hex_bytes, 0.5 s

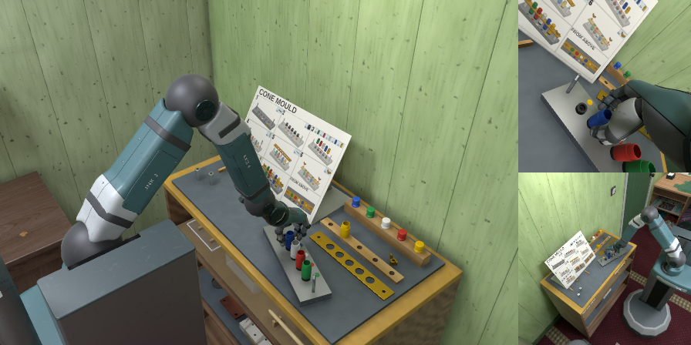R 72 987 1004, -2 100 3, 83 0 56, 34, tips 15 21 124, 24 71 126, 7 71 125. Base. Camera 1918, -1 60 80, 100 1 0

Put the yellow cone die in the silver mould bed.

7D38E75F88147F08009DB7FF80F8008007EE8018017EF801800800800
